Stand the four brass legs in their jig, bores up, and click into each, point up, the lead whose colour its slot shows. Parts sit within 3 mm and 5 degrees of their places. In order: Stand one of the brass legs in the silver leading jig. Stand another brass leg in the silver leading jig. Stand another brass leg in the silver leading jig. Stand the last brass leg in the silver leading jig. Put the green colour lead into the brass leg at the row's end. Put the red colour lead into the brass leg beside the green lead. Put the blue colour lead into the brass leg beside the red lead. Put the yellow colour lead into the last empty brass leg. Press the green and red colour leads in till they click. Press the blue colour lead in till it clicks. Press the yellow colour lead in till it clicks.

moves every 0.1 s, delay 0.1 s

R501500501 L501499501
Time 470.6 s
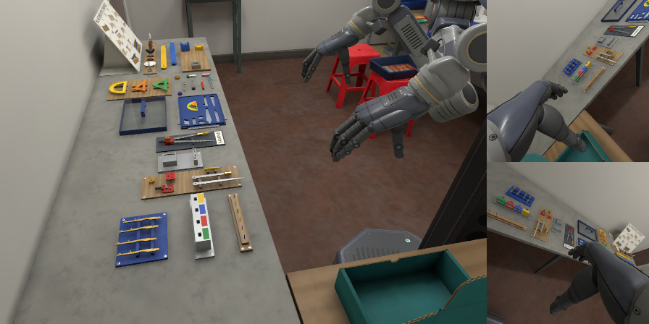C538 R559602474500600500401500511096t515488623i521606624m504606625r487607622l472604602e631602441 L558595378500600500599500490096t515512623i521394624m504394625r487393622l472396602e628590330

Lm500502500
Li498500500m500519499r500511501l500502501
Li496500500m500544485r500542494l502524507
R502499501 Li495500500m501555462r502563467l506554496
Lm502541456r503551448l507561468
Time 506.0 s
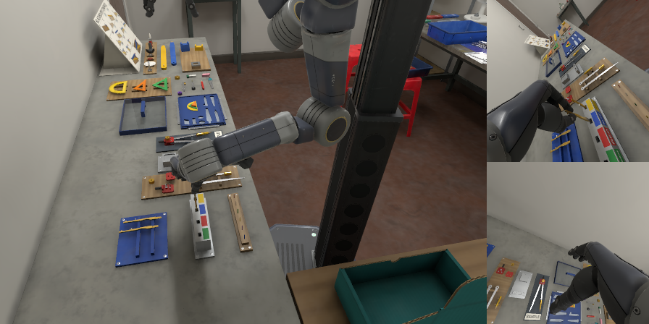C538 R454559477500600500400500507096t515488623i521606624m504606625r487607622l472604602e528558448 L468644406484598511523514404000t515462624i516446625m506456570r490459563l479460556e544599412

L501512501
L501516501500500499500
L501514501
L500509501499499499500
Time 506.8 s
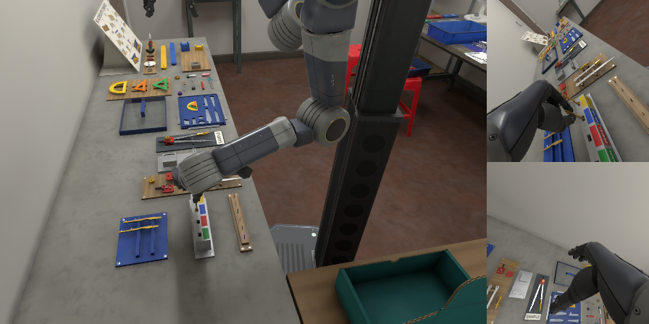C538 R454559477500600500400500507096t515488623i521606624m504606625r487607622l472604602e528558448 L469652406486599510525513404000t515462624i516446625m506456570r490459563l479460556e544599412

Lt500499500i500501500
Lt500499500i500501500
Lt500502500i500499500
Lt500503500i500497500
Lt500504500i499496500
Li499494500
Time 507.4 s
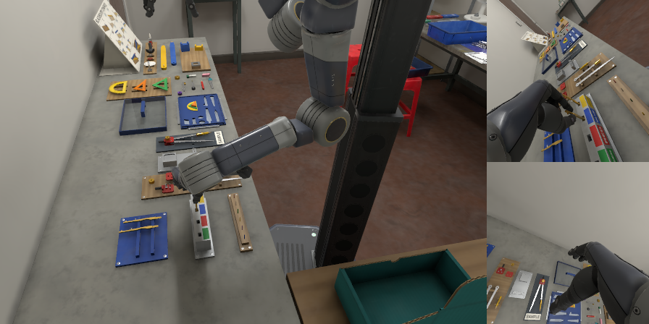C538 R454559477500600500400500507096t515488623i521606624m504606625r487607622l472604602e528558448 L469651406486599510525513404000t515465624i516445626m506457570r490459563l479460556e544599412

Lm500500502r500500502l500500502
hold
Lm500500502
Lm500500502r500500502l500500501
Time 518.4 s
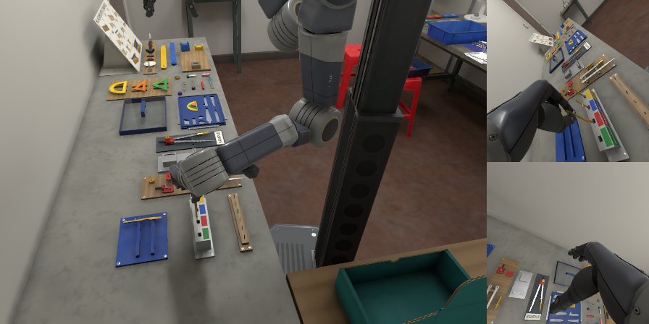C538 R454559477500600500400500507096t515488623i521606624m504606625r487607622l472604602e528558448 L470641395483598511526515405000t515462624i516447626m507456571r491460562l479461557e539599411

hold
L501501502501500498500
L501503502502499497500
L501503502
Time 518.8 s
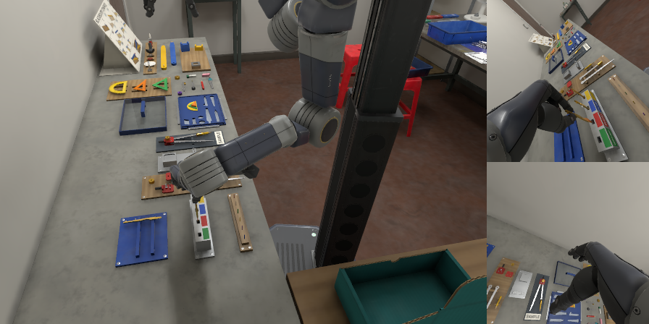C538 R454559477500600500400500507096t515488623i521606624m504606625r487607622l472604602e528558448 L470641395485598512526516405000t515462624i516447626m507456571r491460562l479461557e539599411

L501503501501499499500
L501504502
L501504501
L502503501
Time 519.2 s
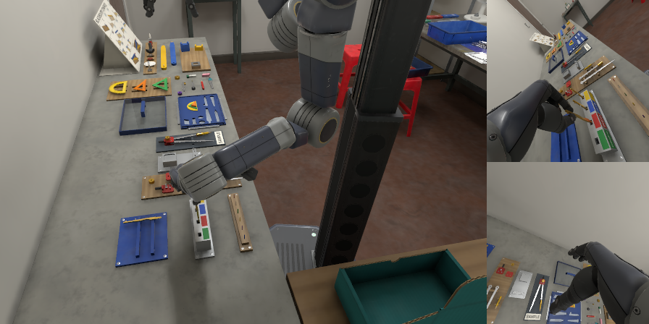C538 R454559477500600500400500507096t515488623i521606624m504606625r487607622l472604602e528558448 L470643396486598513527517405000t515462624i516447626m507456571r491460562l479461557e538599411

hold
hold
hold
L500502501
L500506501
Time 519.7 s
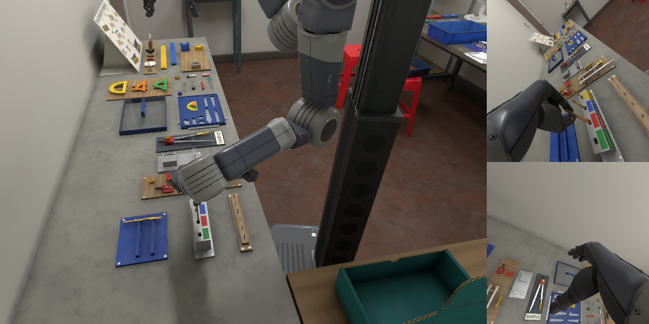C538 R454559477500600500400500507096t515488623i521606624m504606625r487607622l472604602e528558448 L471644396486598513528517405000t515462624i516447626m507456571r491460562l479461557e539599411

L500512501
L501516501
L501514501
L501509501
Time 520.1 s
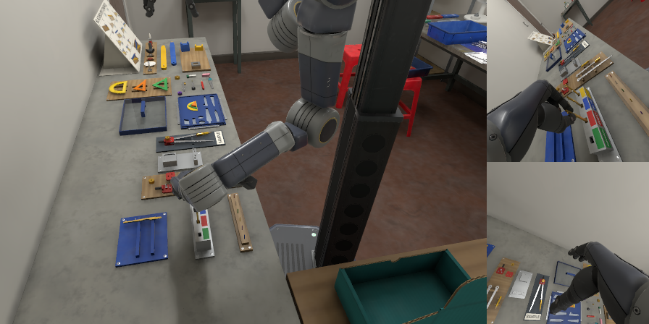C538 R454559477500600500400500507096t515488623i521606624m504606625r487607622l472604602e528558448 L470650396486598513527517405000t515462624i516447626m507456571r491460562l479461557e538599411

L501504500
hold
hold
hold
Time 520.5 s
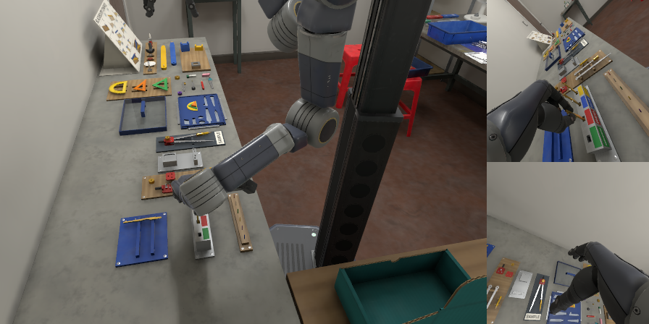C538 R454559477500600500400500507096t515488623i521606624m504606625r487607622l472604602e528558448 L470651395486598513527517405000t515462624i516447626m507456571r491460562l479461557e538599411

Lt500499500i500502500
Lt500499500i500501500
Lt500502500i500499500
Lt500503500i500497500
Lt500504500i499496500
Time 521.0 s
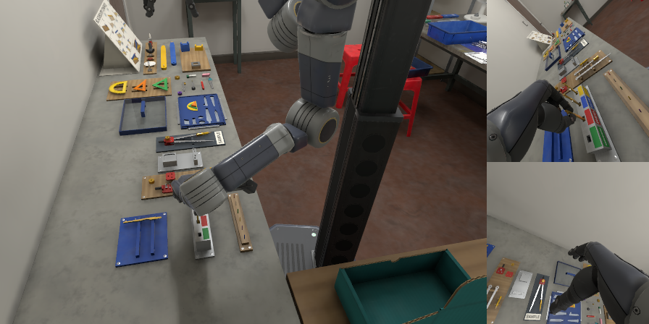C538 R454559477500600500400500507096t515488623i521606624m504606625r487607622l472604602e528558448 L470651395486598513527517405000t515464624i516446626m507456571r491460562l479461557e538600411

Lt500504500i499494500
Lt500501500m500500502r500500502l500500501
Ll500500502
Lt500500501m500500502
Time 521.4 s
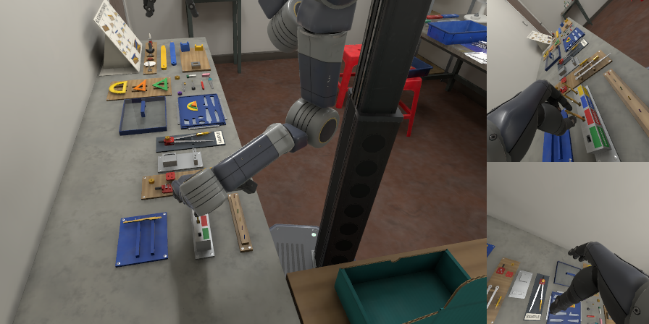C538 R454559477500600500400500507096t515488623i521606624m504606625r487607622l472604602e528558448 L470652395486598513527517405003t515467624i516440626m507456572r491460563l479461557e538600411

Lt500501500m500500502r500500502
L499498501l500500501
L497495500
L492493499500498499500
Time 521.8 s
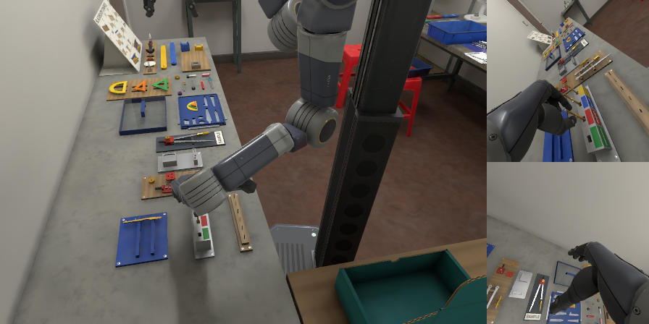C538 R454559477500600500400500507096t515488623i521606624m504606625r487607622l472604602e528558448 L470651395486598513528517405004t515467624i515439626m507456574r491460565l479461559e538600411

L486490498500493499500
L481492500499484498500
L479496502499473496500
L478500503500464495500
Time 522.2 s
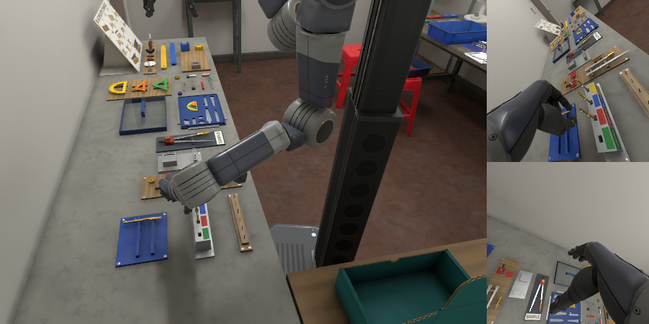C538 R454559477500600500400500507096t515488623i521606624m504606625r487607622l472604602e528558448 L463648395487599510544515411005t515468624i515439626m507456574r491460566l478461559e537600410

L477502504500460495500
L476503504499459495500
L475504504499458495500
L476504504499460495500
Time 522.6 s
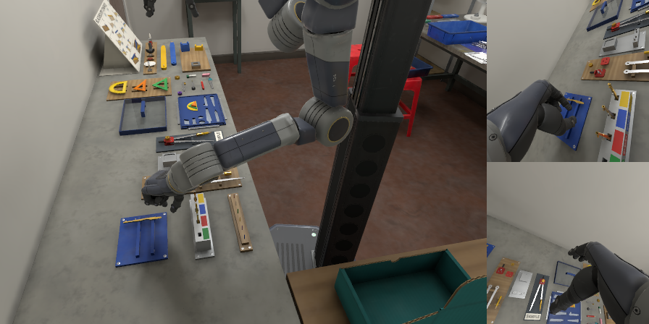C538 R454559477500600500400500507096t515488623i521606624m504606625r487607622l472604602e528558448 L452649396492600504587509451005t515468624i515439626m507456574r491460566l478461559e546599412

L478503504499463496500
L480503503499466497500
L482503503500466498500
L484503504501466499500
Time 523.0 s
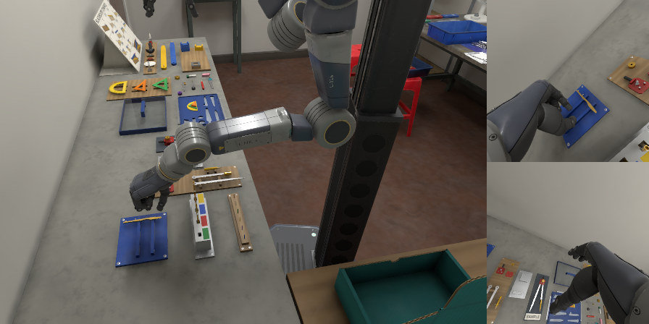C538 R454559477500600500400500507096t515488623i521606624m504606625r487607622l472604602e528558448 L443651397498600501600502504005t515468624i515439626m507456574r491460566l478461559e547599410

L486503504502465502500
L488503504503464504500
L490504504503463505500
L490505504503461506500
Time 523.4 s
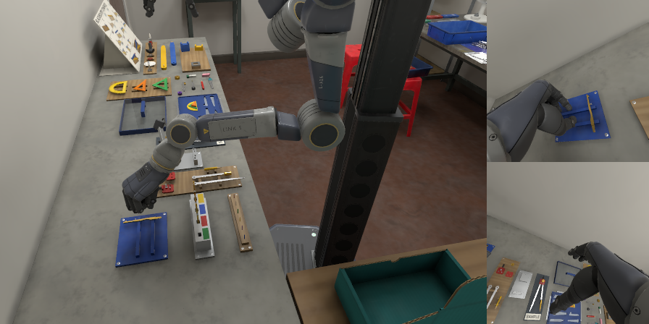C538 R454559477500600500400500507096t515488623i521606624m504606625r487607622l472604602e528558448 L437653398494600503585503553005t515468624i515439626m507456574r491460566l478461559e542599408

L490506504504459507500
L489505504504458507500
L489505505504458507500
L489505505504459507500
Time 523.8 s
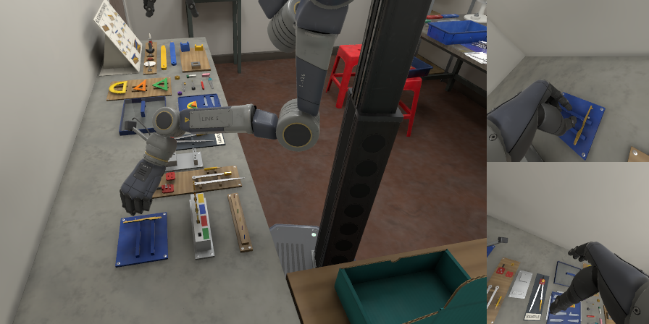C538 R454559477500600500400500507096t515488623i521606624m504606625r487607622l472604602e528558448 L431656400483599501538505592005t515468624i515439626m507456574r491460566l478461559e530599408

L490507505504462506500
L490512504504468505500
L492515503503477504500
L495514502501488502500
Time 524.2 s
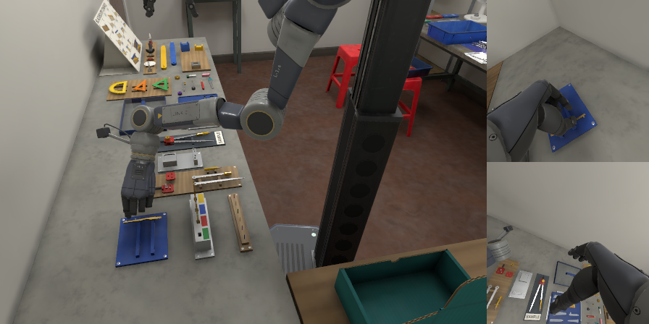C538 R454559477500600500400500507096t515488623i521606624m504606625r487607622l472604602e528559448 L426661401475597496487501599005t515468624i515439626m507456574r491460566l478461559e512595413

L498510501
L500504500
L501500500501500500500
hold
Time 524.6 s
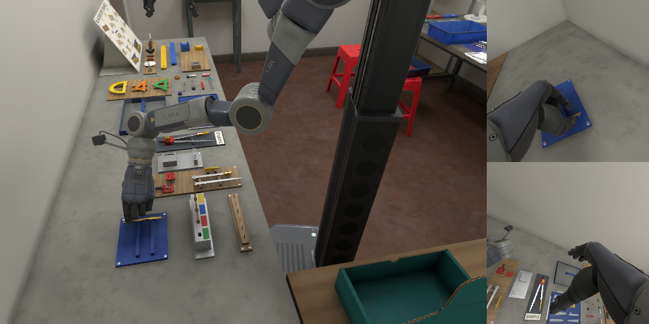C538 R454559477500600500400500507096t515488623i521606624m504606625r487607622l472604602e528559448 L425664401475597494480501598005t515468624i515439626m507456574r491460566l478461559e506593415

hold
L501502501
L501505501
L501508501
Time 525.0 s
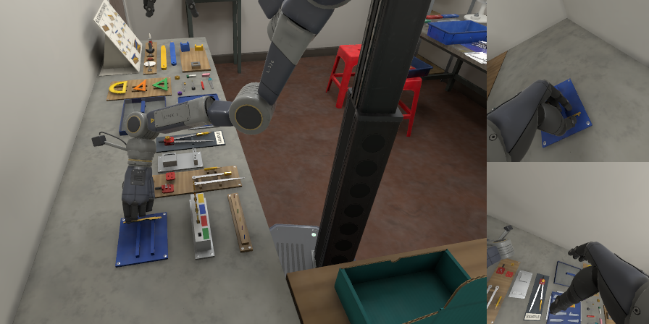C538 R454559477500600500400500507096t515488623i521606624m504606625r487607622l472604602e528559448 L425665401475597495480500598005t515468624i515439626m507456574r491460566l478461559e506593415

L501511500
L501509500
L501506501
hold
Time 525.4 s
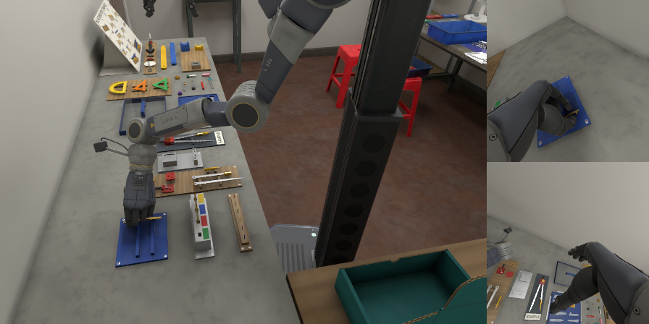C538 R454559477500600500400500507096t515488623i521606624m504606625r487607622l472604602e528559448 L425669401475597495480500598005t515468624i515439626m507456574r491460566l478461559e504592415

hold
hold
Lt500496500i501507499
hold
Lt500496500i501506500
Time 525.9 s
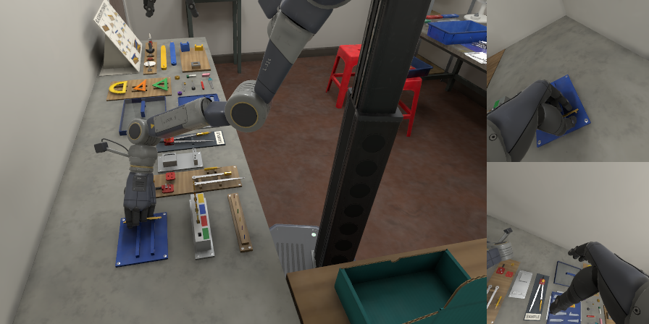C538 R454559477500600500400500507096t515488623i521606624m504606625r487607622l472604602e528559448 L425670402475597495480500598003t515467624i516441626m507456574r491460566l478461559e503592415

Lt500496500i501504500
L501499500t500496500i500504500
Lt500499500i500502500
Lt500498499i500504499m500500499r499500499l500500499
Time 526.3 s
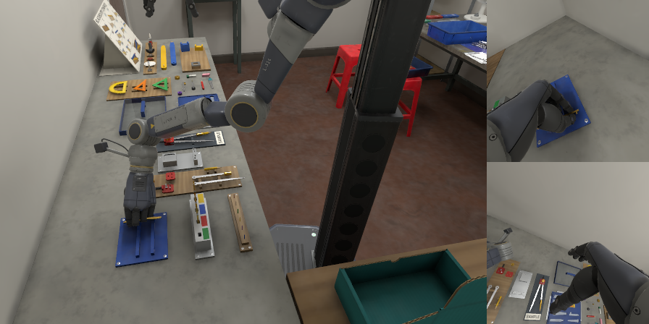C538 R454559477500600500400500507096t515488623i521606624m504606625r487607622l472604602e528559448 L425670401475597495480500598000t515463625i516446626m507456574r491460566l478461559e504592415

Lm500500498r499500498
L501498501499500504500t500496499i501505499m500500497l501500498
L500496500497500512500r500500498
L496493500496500517500m500500498
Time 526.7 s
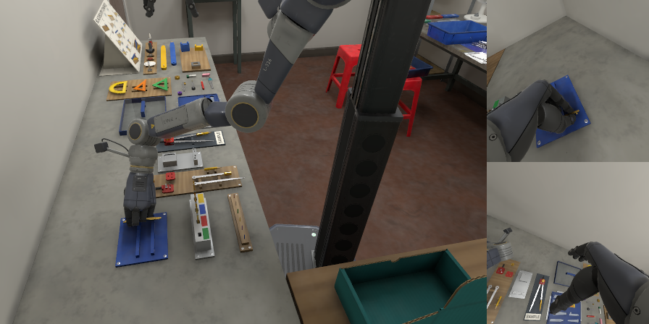C538 R454559477500600500400500507096t515488623i521606624m504606625r487607622l472604602e528558448 L425670401473596495480500598000t515464624i516448626m507456572r490460564l478461558e504592415

L492491499497500519500t501495499l500500499
L489490498497500519500
L490491498496500519500
L495492500497500515500
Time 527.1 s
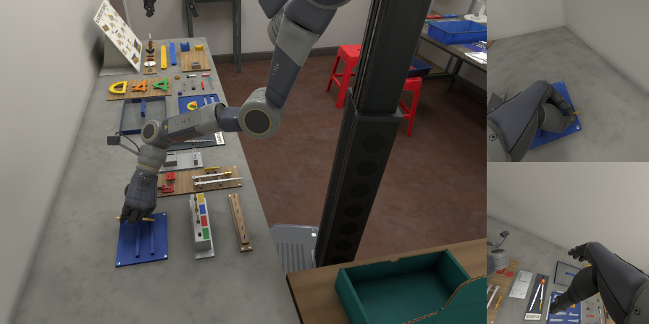C538 R454559477500600500400500507096t515488623i521606624m504606625r487607622l472604602e528558448 L420666400448585490480500598000t515464625i517449625m507456570r490460563l479461557e511595413

L502494501498500509500
L507492502
L511491502
L512488502500500498500
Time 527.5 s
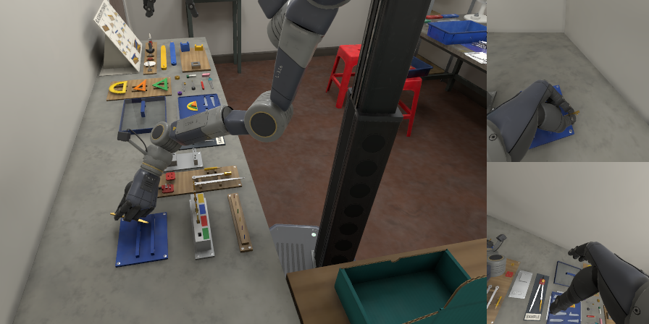C538 R454559477500600500400500507096t515488623i521606624m504606625r487607622l472604602e528558448 L419663400436576487480500598000t515464625i517449625m507456570r490460563l478461557e515596412

L513484503501500492500
L514481504502500487500
L516481504503500485500
L519485503503500484500
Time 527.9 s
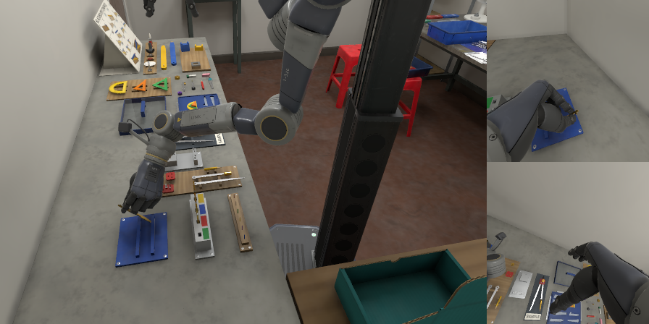C538 R454559477500600500400500507096t515488623i521606624m504606625r487607622l472604602e528558448 L425657402444582488480501598000t515464625i517449625m507456570r490460563l478461557e520598411

L520487504503500484500
L521490505503500485500
L521494505503500485500
L520498504503500484500
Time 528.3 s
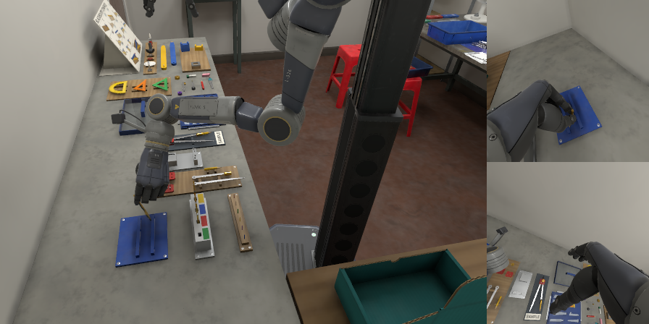C538 R454559477500600500400500507096t515488623i521606624m504606625r487607622l472604602e528558448 L434652403465593493481500598000t515464625i517449625m507456570r490460563l478461557e522598411

L518500504503500484500
L515502504503499484500
L511502503503499484500
L507497501502500488500
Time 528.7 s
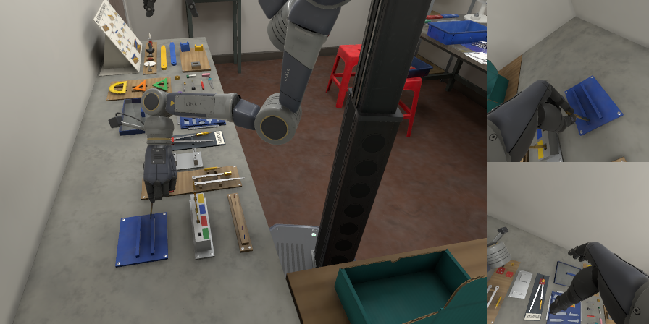C538 R454559477500600500400500507096t515488623i521606624m504606625r487607622l472604602e528558448 L443652405488599498480500598000t515464625i517449625m507456570r490460563l478461557e519597412

L505489501
L504484501500500501500
L504482501499500504500
L502486501499500504500
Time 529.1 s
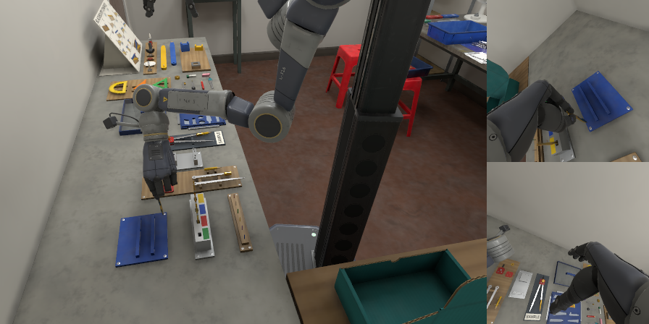C538 R454559477500600500400500507096t515488623i521606624m504606625r487607622l472604602e528558448 L445648406498600500480500598000t515464625i517449625m507456570r490460563l478461557e517597413

hold
L501498500
hold
hold
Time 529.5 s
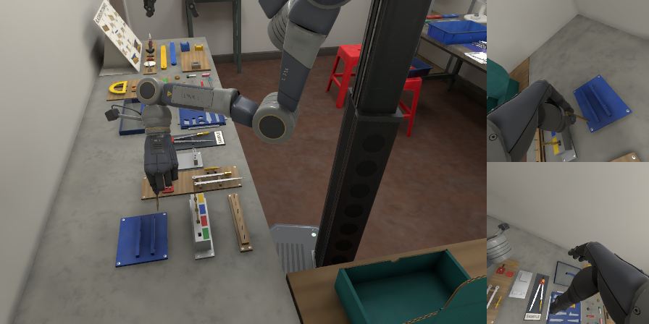C538 R454559477500600500400500507096t515488623i521606624m504606625r487607622l472604602e528558448 L445645406495600499480500598000t515464625i517449625m507456570r490460563l478461557e518597412

hold
L501499498500506499500
L501498495500513498500
L502497491500524496500
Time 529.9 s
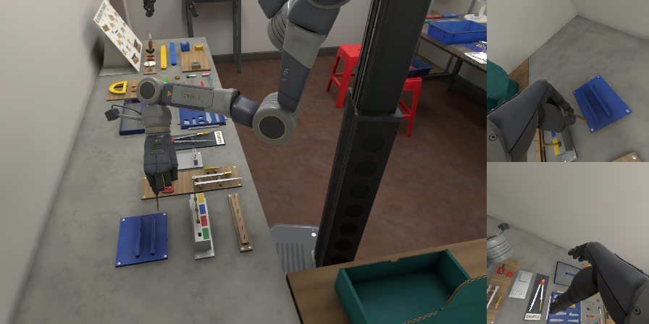C538 R454559477500600500400500507096t515488623i521606624m504606625r487607622l472604602e528558448 L445645405495600499484500599000t515464625i517449625m507456570r490460563l478461557e519597412

L503495487500534494500
L503494485500539493500
L503494485500541492500
L503495484500542492500
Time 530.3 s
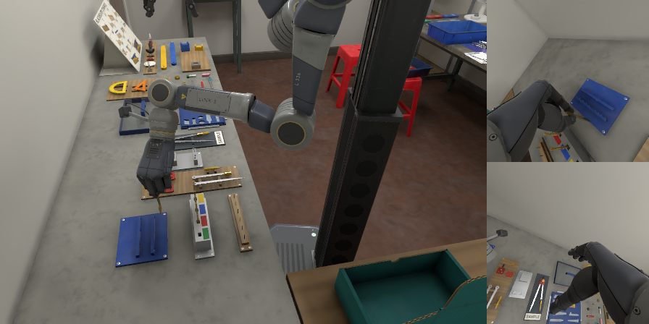C538 R454559477500600500400500507096t515488623i521606624m504606625r487607622l472604602e528558448 L446643400504600500529499596000t515464625i517449625m507456570r490460563l478461557e530599409

L503495484500543492500
L503494485500543493500
L505495486501542494500
L510496489501542497500
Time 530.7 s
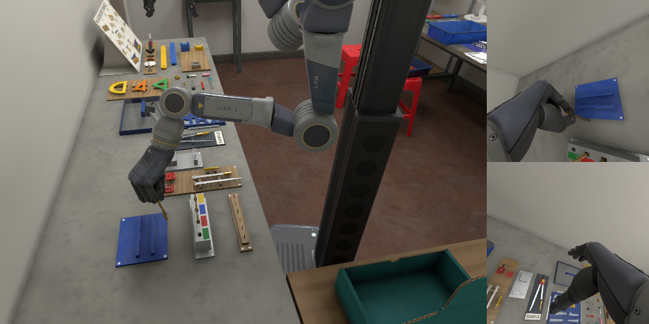C538 R454559477500600500400500507096t515488623i521606624m504606625r487607622l472604602e528558448 L448641393514599495580492559000t515464625i517449625m507456570r490460563l478461557e540599408

L515497492501542501500
L520499495502541504500
L523500497504540505500
L523500497505539506500
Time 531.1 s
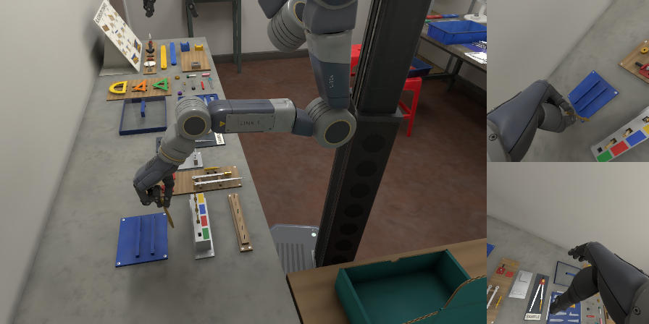C538 R454559477500600500400500507096t515488623i521606624m504606625r487607622l472604602e528558448 L453640388509599489600491502000t515464625i517449625m507456570r490460563l478461557e549599411

L523500497505540507500
L523500498505541508500
L522499498505542508500
L522500497505542507500
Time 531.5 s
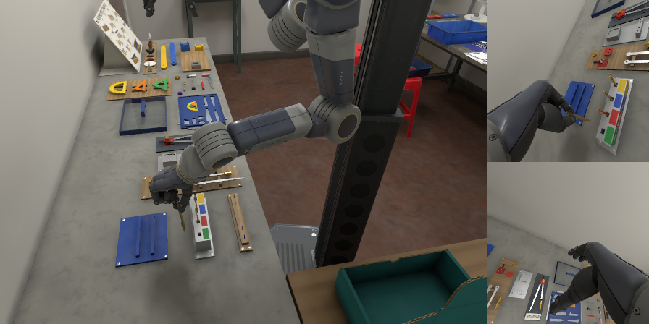C538 R454559477500600500400500507096t515488623i521606624m504606625r487607622l472604602e528558448 L462640387494600495584502446000t515464625i517449625m507456570r490460563l478461557e549598413

L522500497505541507500
L518500498504533505500
L512499500503522503500
L507499501501512501500
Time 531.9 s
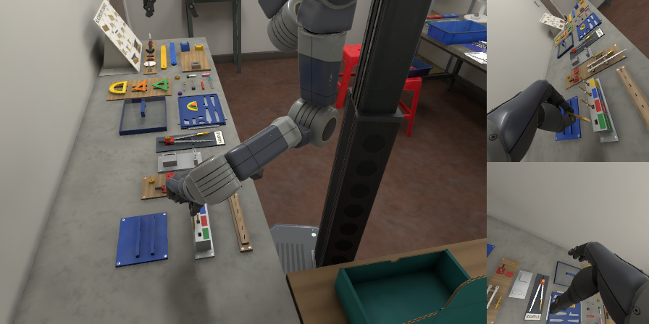C538 R454559477500600500400500507096t515488623i521606624m504606625r487607622l472604602e528558448 L471641385484598508541514410000t515464625i517449625m507456570r490460563l478461557e537600411

hold
L502499501500501499500
L501499501
hold
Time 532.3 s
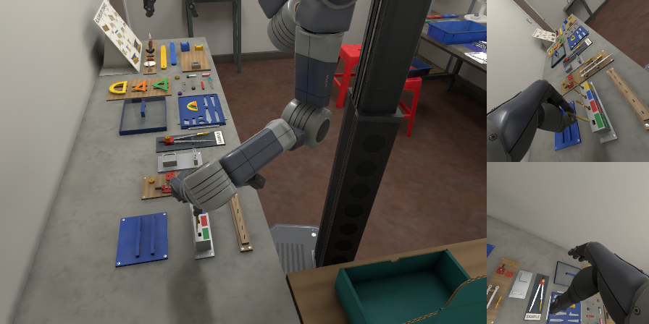C538 R454559477500600500400500507096t515488623i521606624m504606625r487607622l472604602e528558448 L472641385484598511531515406000t515464625i517449625m507456570r490460563l478461557e534600410

L500501502498499498500
L500502503496498496500
L501502504496498496500
L501502503497498497500
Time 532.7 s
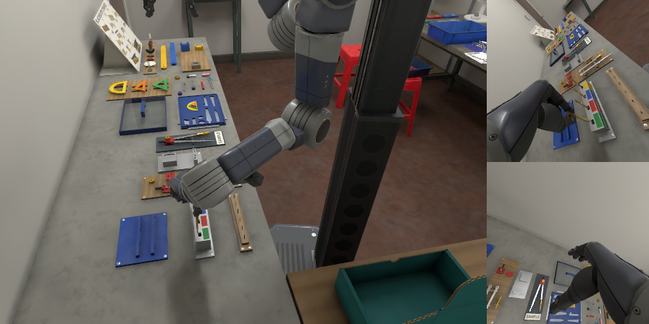C538 R454559477500600500400500507096t515488623i521606624m504606625r487607622l472604602e528558448 L472641386487599508533512406000t515464625i517449625m507456570r490460563l478461557e535600410

L501504502
L501505501
L501504501
hold
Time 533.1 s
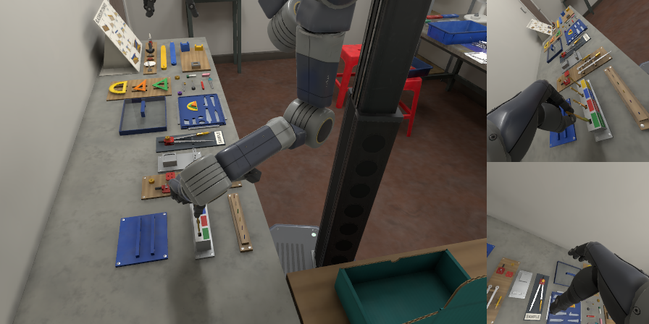C538 R454559477500600500400500507096t515488623i521606624m504606625r487607622l472604602e528558448 L472643386489599505535508407000t515464625i517449625m507456570r490460563l478461557e536600410

hold
L501502501
L501506500
L501513500500500499500
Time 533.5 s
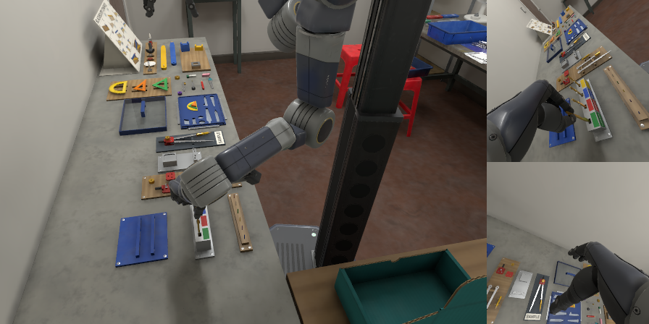C538 R454559477500600500400500507096t515488623i521606624m504606625r487607622l472604602e528558448 L472644386489599505535509407000t515464625i517449625m507456570r490460563l478461557e536600411

L501516500
L500514501
L500509501
L501504501
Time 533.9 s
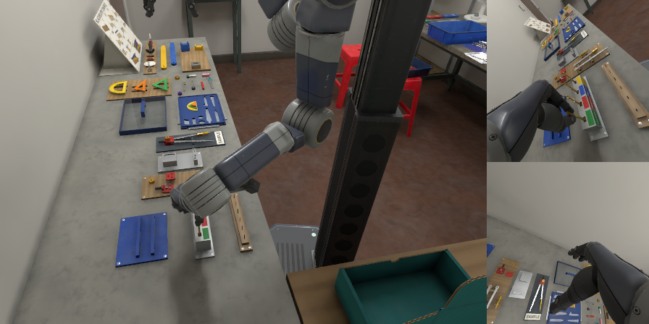C538 R454559477500600500400500507096t515488623i521606624m504606625r487607622l472604602e528558448 L472650386490599505535508407000t515464625i517449625m507456570r490460563l478461557e536600410

hold
hold
Lt501497499i500501500
Lt501500500i500499500
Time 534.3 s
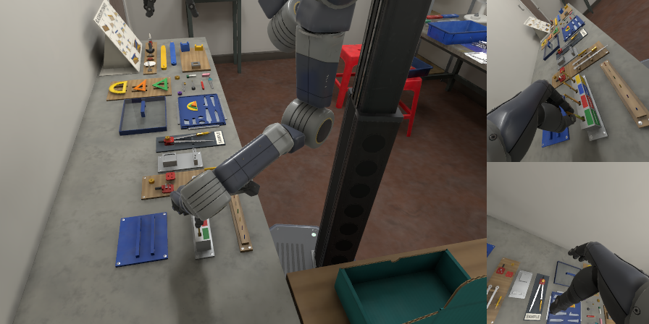C538 R454559477500600500400500507096t515488623i521606624m504606625r487607622l472604602e528558448 L472651386490599505535508407000t515464625i517449625m507456570r490460563l478461557e536600410

Lt500502500i500499500
Lt500503500i500498500
Lt500504500i500497501
Lt500506500i499490501m500500501r500500501l500500501
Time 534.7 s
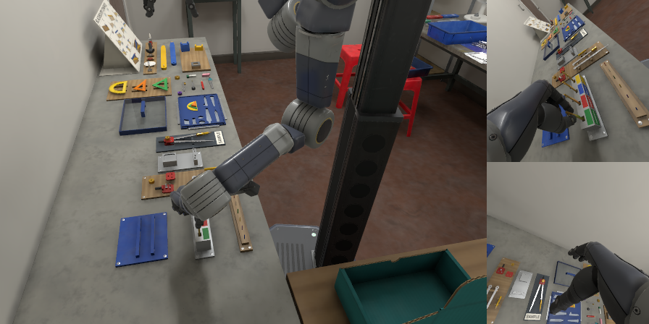C538 R454559477500600500400500507096t515488623i521606624m504606625r487607622l472604602e528558448 L472652386490599505535508407000t515466625i517448626m507456570r490460563l478461557e536600410

Lt500502500i499492500m500500502r500500502l500500502
Lt500499500i499495499m500500503
Lr500500502
Lm500500502l501500501
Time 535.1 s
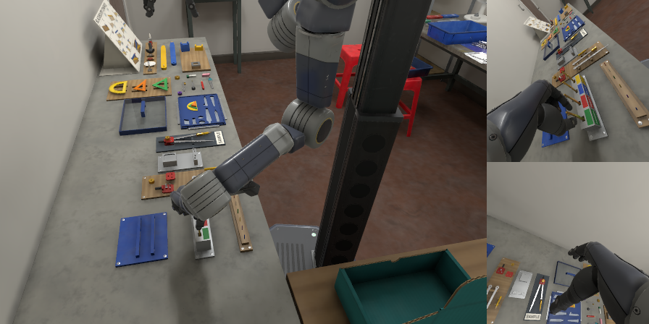C538 R454559477500600500400500507096t515488623i521606624m504606625r487607622l472604602e528558448 L472652386490599505535508407006t515469625i516439626m507456572r490460564l478461558e536600410

L500498501
L499497500
L496493499
L492488498
